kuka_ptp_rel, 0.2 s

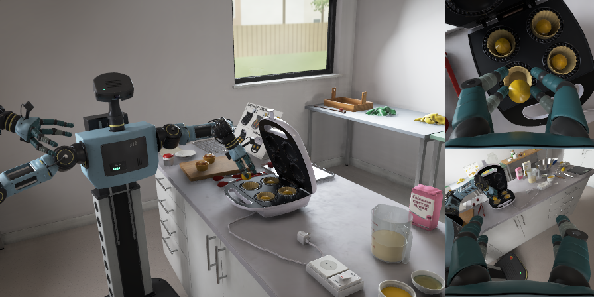R joints 23 73 43 119 -47 90 -84, 319 -269 406, 45 79 -41, 79 -57 -22, 112, tips 19 -66 131, 19 66 131, -19 66 131, -19 -66 131. L joints 51 87 -36 126 -113 104 -2, 418 434 141, 28 41 -87, 83 -56 0, 34, tips 19 25 131, 19 -25 131, -19 -26 131, -19 26 131. Torso joints 675. Base. Camera 1547 -450 700, -79 53 -30, 56 82 -5

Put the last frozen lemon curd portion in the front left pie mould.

L: PTP_REL {A1 -0.31, A2 0.66, A3 0.15, A4 0.30, A5 0.30, A6 -0.95, A7 -0.14}
L: GRIP(34.2)
L: SET_ring({ring_x 0.0, ring_y -1.1, ring_z -0.1})
